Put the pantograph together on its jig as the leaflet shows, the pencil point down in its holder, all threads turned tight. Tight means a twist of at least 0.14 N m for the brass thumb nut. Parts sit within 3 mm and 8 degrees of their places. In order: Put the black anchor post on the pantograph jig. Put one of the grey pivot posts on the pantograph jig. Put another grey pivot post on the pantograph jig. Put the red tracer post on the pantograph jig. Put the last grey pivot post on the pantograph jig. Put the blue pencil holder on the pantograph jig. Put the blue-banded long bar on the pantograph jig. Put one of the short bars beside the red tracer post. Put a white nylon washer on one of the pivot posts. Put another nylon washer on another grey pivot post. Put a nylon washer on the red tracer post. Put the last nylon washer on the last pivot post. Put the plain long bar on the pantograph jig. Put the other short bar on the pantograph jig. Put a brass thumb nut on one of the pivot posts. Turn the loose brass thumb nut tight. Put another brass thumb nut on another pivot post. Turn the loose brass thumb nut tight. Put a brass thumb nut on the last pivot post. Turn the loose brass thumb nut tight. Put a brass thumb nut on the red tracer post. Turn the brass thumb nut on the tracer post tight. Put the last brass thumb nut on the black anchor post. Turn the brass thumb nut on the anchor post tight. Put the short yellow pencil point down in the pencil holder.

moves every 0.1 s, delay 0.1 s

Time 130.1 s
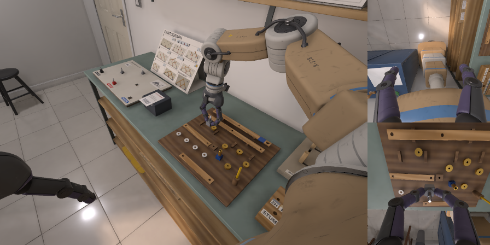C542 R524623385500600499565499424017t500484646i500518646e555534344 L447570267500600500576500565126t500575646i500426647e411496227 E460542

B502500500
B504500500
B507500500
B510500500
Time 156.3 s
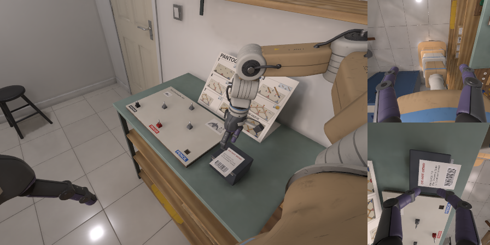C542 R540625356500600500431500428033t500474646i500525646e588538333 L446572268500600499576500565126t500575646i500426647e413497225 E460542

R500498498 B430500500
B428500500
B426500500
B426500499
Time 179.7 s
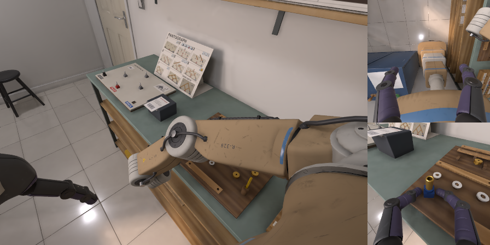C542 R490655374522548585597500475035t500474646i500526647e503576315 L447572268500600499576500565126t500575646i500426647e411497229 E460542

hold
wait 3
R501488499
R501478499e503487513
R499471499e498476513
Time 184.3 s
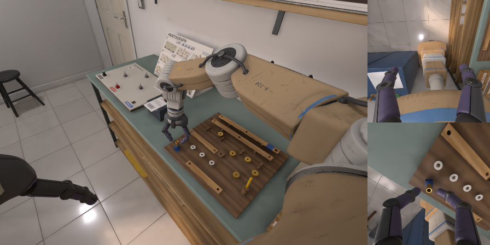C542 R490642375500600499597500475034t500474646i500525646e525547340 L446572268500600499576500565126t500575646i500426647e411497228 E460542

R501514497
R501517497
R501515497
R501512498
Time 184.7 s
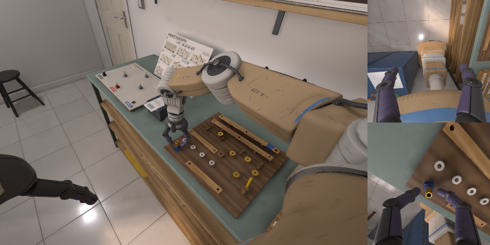C542 R491649375500600499597500475034t500474646i500525646e523552338 L446572268500600499576500565126t500575646i500426647e411497228 E460542

R500509498
R500505497
hold
hold
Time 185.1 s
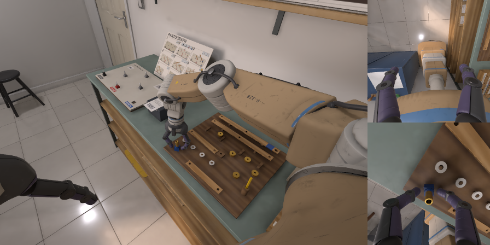C542 R491652375500600499597500475034t500474646i500525646e521555337 L447572268500600499576500565126t500575646i500426647e411497228 E460542

R501497498t500506500i500495500
hold
Rt500506500i500495500
Rt500506500i500495500
Rt500505500i500495500
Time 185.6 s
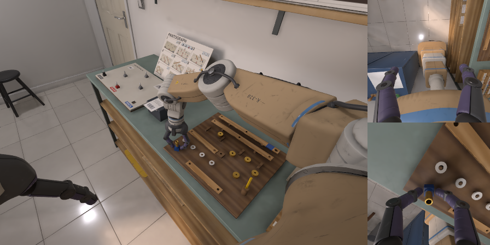C542 R491652375500600500597500475022t500481646i500520646e522555337 L446572268500600499576500565126t500575646i500426647e411497228 E460542

Rt500506500i500495500
Rt500503499i500496499
Rt500506497i500490496
Rt500510495i500485494
hold
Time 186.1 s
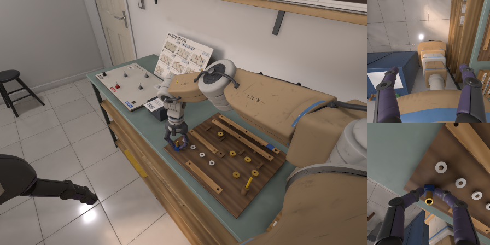C542 R491652375500600499597500475017t500483646i500518647e522555337 L447572268500600499576500565126t500575646i500426647e411497228 E460542

Rt500511496i500485494
hold
hold
hold
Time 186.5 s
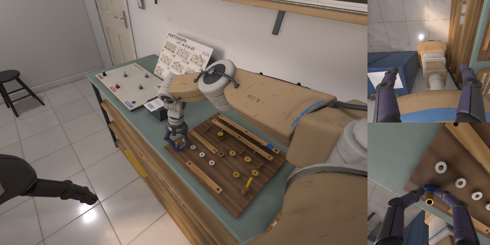C542 R491652375500600500597500475016t500484646i500517646e522555337 L446572268500600499576500565126t500575646i500426647e411497228 E460542

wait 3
R501489497
R501478497
R501463497
R502453497500501500500
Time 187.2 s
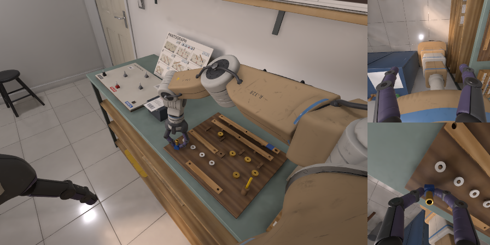C542 R491647375500600500597500475016t500484646i500517646e525549339 L447572268500600499576500565126t500575646i500426647e411497228 E460542

R506446497500510500500
R510448497499521500500
R514466497499531500500
R515485497499536499500
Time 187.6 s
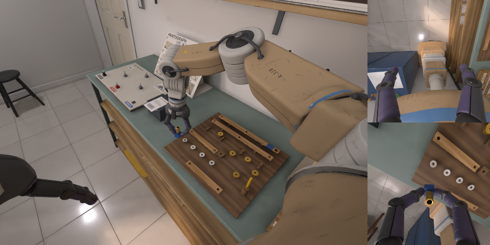C542 R493627375499600500590501457016t500484646i500517646e534537343 L446572268500600499576500565126t500575646i500426647e411497228 E460542

R513495497499532499500e507497502
R509498497499522500500
R504498497499511500500
hold
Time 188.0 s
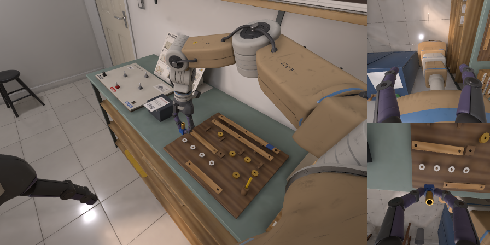C542 R498625375499600500566500425016t500484646i500517646e538536343 L446573268500600499576500565126t500575646i500426647e410497228 E460542

hold
R501498498500500500500
hold
B502500500
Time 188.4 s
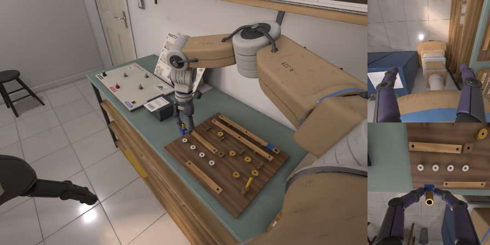C542 R498625375499600499565500424016t500484646i500517646e538536343 L446572268500600499576500565126t500575646i500426647e411497228 E460542

B505500500
B509500500
B514500500
B518500500
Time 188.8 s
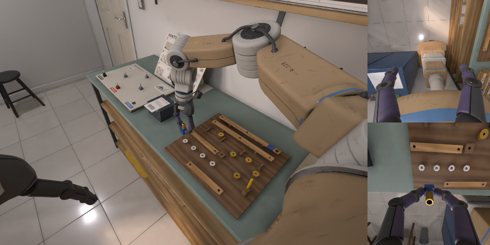C542 R498625375499600499565500424016t500484646i500517646e536537345 L446572268500600499576500565126t500575646i500426647e409497229 E460542

B521500500
B524500500
B529500500
B532500500
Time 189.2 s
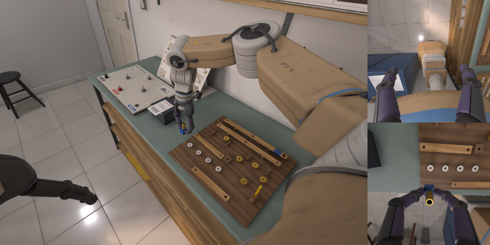C542 R498625375499600499565500424016t500484646i500517646e536537345 L446573268500600499576500565126t500575646i500426647e409497230 E460542

B535500500
B537500500
B539500500
B542501500
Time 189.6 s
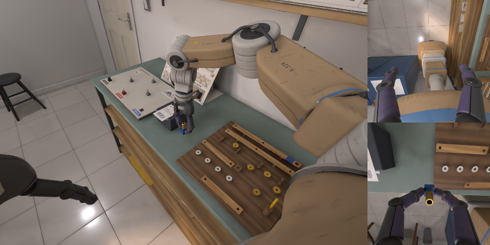C542 R498625375499600499565500424016t500484646i500517646e536537345 L446573268500600499576500565126t500575646i500426647e409497230 E460542

B543501500
B546500500
B546500500
B547500500
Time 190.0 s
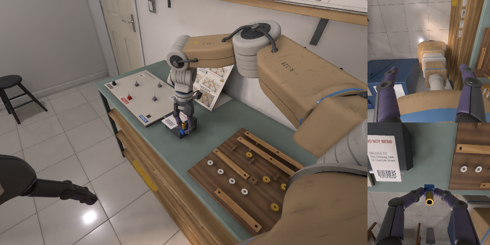C542 R498625375499600499565500424016t500484646i500517646e536537346 L446572268500600499576500565126t500575646i500426647e409497230 E460542

B547500500
B547500500
B547500500
B546500500
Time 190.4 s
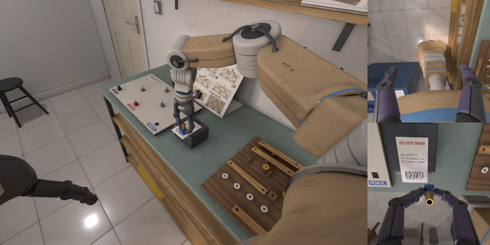C542 R498625375499600499565500424016t500484646i500517646e536536345 L446572268500600499576500565126t500575646i500426647e409497230 E460542

B545500500
B543500500
B541500500
B539500500
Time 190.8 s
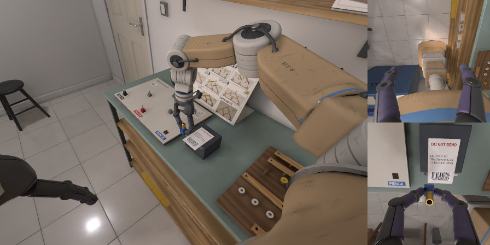C542 R498625375499600499565500424016t500484646i500517646e537536345 L446573268500600499576500565126t500575646i500426647e409497229 E460542

B537500500
B534501500
B531501500
B527500501
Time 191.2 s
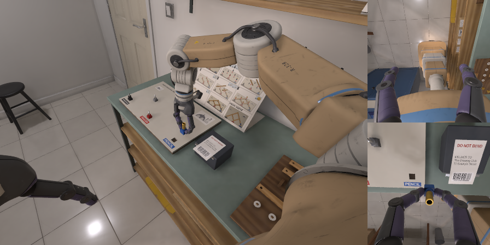C542 R498625375499600499565500424016t500484646i500517646e537536344 L447572268500600499576500565126t500575646i500426647e410497229 E460542

B524500501
B520500500
B516500499
B512500500
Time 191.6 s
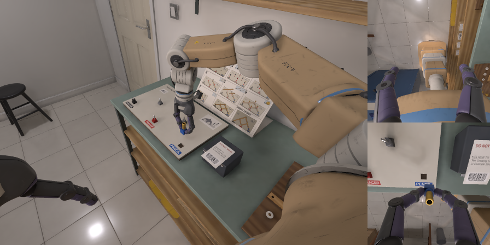C542 R498625375499600499565500424016t500484646i500517646e538536344 L447572268500600499576500565126t500575646i500426647e410497228 E460542

B509500500
R500498497
hold
hold
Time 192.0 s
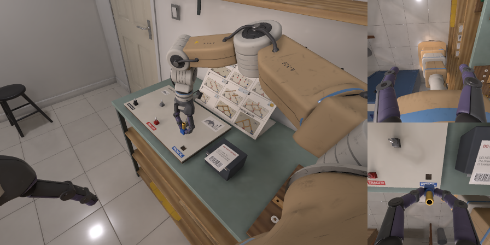C542 R498625375499600499565500424016t500484646i500517646e538536343 L447572268500600499576500565126t500575646i500426647e411497228 E460542

hold
hold
R500500498
R500509498502500500500
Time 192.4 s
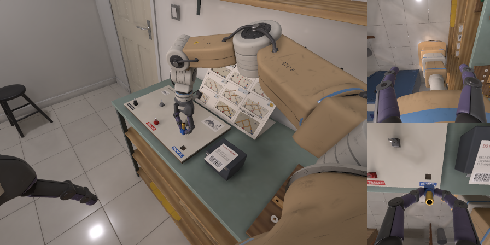C542 R498625375499600499565500424016t500484646i500517646e538537343 L446572268500600499576500565126t500575646i500426647e410497228 E460542

R500521498504500500500
R500535498506500499500
R499543497508500499500
R499539497507500499500
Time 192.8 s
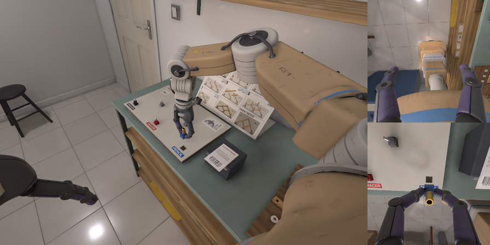C542 R498637375501600505565503424016t500484646i500517646e537544343 L446572268500600499576500565126t500575646i500426647e410497228 E460542

R499528497506500500500
R500513498
hold
hold
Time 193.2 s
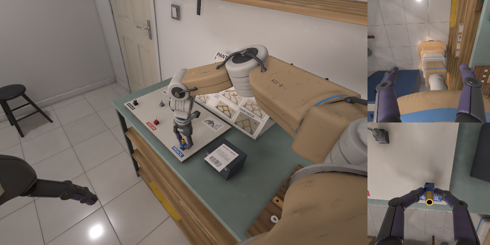C542 R498647375501599511565508424016t500484646i500517646e537549343 L446572268500600499576500565126t500575646i500426647e411497228 E460542

hold
hold
hold
R499498499
hold
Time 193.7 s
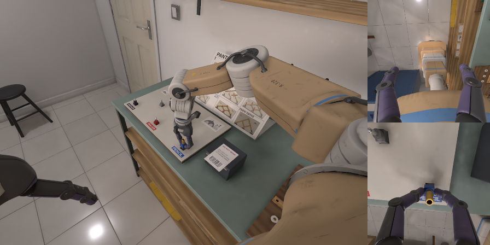C542 R497647375501599511565508425016t500484646i500517646e537549343 L446572268500600499576500565126t500575646i500426647e410497228 E460542

R499499499
hold
hold
hold
R501501498501501500500
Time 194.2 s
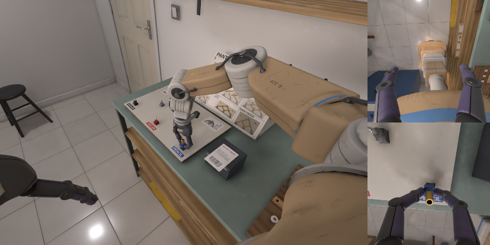C542 R497647375501599511565508425016t500484646i500517646e536549343 L446572268500600499576500565126t500575646i500426647e411497228 E460542

R502504498
R501504498
R501502498
R500500496
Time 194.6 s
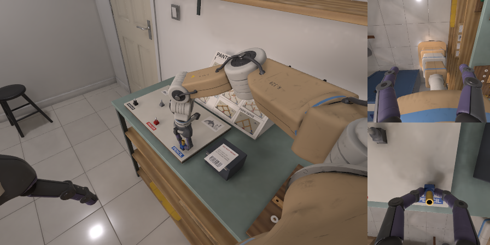C542 R497649375501599512565509424016t500484646i500517646e536550343 L446572268500600499576500565126t500575646i500426647e411497228 E460542

R500499495
hold
R501499497499500499500
R501500498496500500500
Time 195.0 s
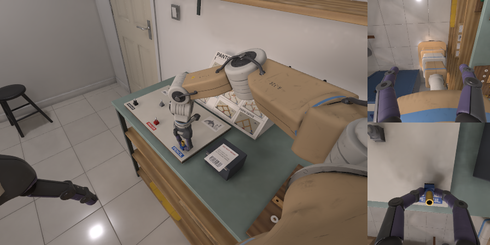C542 R497650374501599511565508424016t500484646i500517646e536551343 L446572268500600499576500565126t500575646i500426647e410497228 E460542

R500501500494500500500
R501502501492500501500
R501502502491500501500
R500500501494500501500
